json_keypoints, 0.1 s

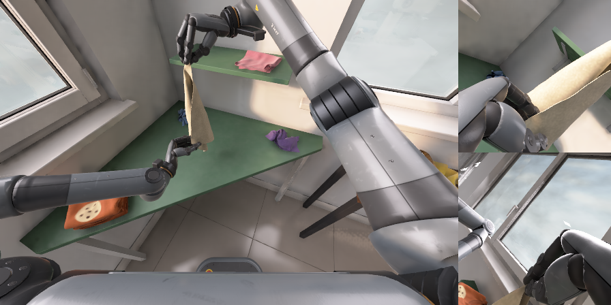R 586 115 1239, -27 60 -76, -30 69 65, 0, tips 15 39 124, 23 47 124, 6 49 126, -13 47 121. L 534 130 966, 54 -84 -9, -84 -54 1, 11, tips 17 -32 124, 25 -59 125, 6 -59 125, -14 -61 121. Base. Head 0 50. Camera 127 0 1396, 64 0 -77, 0 -100 0
{"right": {"points": [617.9, 43.5, 1329.5, 588.8, 108.2, 1232.2, 582.8, 122.1, 1245.2], "thumb": [15.1, 38.6, 123.6], "index": [23.4, 46.6, 123.6], "middle": [5.6, 49.4, 126.0], "ring": [-12.6, 47.2, 121.1]}, "left": {"points": [469.3, 230.4, 976.3, 521.2, 121.7, 965.8, 547.0, 138.3, 965.7], "thumb": [17.2, -31.7, 123.6], "index": [24.5, -58.7, 124.9], "middle": [5.6, -59.0, 124.8], "ring": [-13.8, -60.8, 120.8]}, "base": [0.0, 0.0, 0.000], "head": [0.001, 0.881]}

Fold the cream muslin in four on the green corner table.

{"right": {"points": [617.8, 43.6, 1329.6, 588.8, 108.3, 1232.2, 582.8, 122.1, 1245.3], "thumb": [20.4, 67.7, 110.2], "index": [22.7, 31.6, 116.7], "middle": [5.6, 38.3, 119.8], "ring": [-13.1, 47.8, 121.1]}, "left": {"points": [470.5, 231.5, 977.2, 526.0, 125.1, 966.6, 544.5, 137.0, 966.5], "thumb": [17.2, -35.7, 123.6], "index": [23.6, -52.7, 124.9], "middle": [5.6, -53.0, 124.8], "ring": [-13.8, -55.8, 120.8]}, "base": [-0.2, 0.0, 0.000]}
